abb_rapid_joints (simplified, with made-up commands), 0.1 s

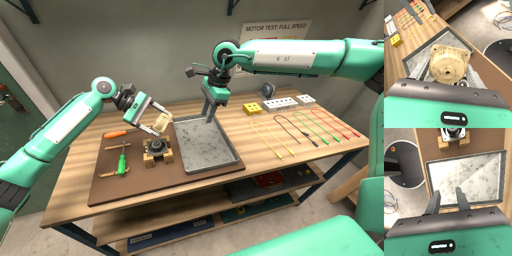R joints 114 48 -106 108 -66 76 -36, 548 -185 235, -2 23 -97, 100 3 -1, 35. L joints 65 23 -55 88 109 -80 96, 583 -27 204, -29 -75 -59, -69 60 -41, 79. Torso joints 586. Base. Camera 136 -22 583, 71 -19 -68, -26 -97 0
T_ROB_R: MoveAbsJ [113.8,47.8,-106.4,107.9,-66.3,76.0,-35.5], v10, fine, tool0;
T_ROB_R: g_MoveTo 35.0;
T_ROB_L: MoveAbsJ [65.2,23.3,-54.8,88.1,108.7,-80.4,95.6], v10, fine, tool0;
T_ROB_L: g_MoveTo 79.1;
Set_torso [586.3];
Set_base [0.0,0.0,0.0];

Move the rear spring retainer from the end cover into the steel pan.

T_ROB_R: MoveAbsJ [109.6,50.7,-102.3,104.5,-59.2,71.5,-43.7], v200, fine, tool0;
T_ROB_L: MoveAbsJ [59.8,23.9,-50.2,89.5,112.8,-73.3,99.3], v300, fine, tool0;
T_ROB_L: g_MoveTo 69.1;
Set_base [0.0,0.1,0.0];
